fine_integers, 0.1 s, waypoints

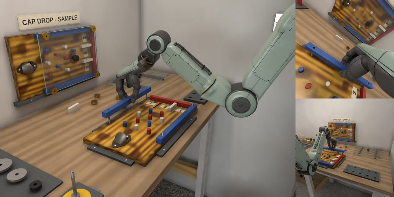R 435 457 73, 0 -1 -100, 77 63 -1, 15, tips 19 38 148, 31 72 150, 8 72 149, -14 51 67. Base. Camera -454 685 455, 87 -30 -39, -33 -95 0
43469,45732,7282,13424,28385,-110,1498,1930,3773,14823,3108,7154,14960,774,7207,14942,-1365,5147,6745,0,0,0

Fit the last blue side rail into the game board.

43469,45732,6882,13418,28389,-107,98,2063,5115,14474,2983,6405,14702,729,6564,14707,-1360,5065,6798,92,0,-9
